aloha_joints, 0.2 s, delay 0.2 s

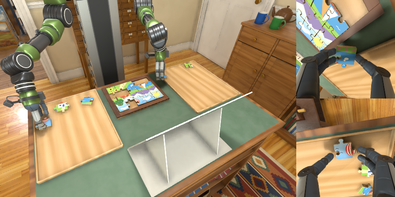R joints 35 0 85 25 -53 139, 452 -441 39, 0 0 -100, -100 6 0, 59, tips 0 -39 145, 12 38 147, -12 38 147. L joints -17 -3 93 -19 -108 -26, 440 149 61, 32 -6 -95, -69 67 -28, 44, tips 0 31 145, 12 -30 146, -12 -30 146. Torso joints 759. Base. Camera 1061 -284 585, -64 36 -68, 48 88 2
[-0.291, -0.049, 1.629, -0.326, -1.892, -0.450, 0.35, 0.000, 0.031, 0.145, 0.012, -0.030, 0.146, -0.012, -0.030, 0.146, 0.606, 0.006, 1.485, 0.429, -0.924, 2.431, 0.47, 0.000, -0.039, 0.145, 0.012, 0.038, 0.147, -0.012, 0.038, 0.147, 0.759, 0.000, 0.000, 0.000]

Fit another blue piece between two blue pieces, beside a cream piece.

[-0.559, -0.021, 1.549, -0.555, -1.891, -0.963, 0.23, 0.000, 0.026, 0.144, 0.012, -0.025, 0.145, -0.012, -0.026, 0.145, 0.605, 0.007, 1.483, 0.428, -0.922, 2.429, 0.47, 0.000, -0.038, 0.145, 0.012, 0.037, 0.147, -0.012, 0.037, 0.147, 0.759, 0.000, 0.000, 0.000]
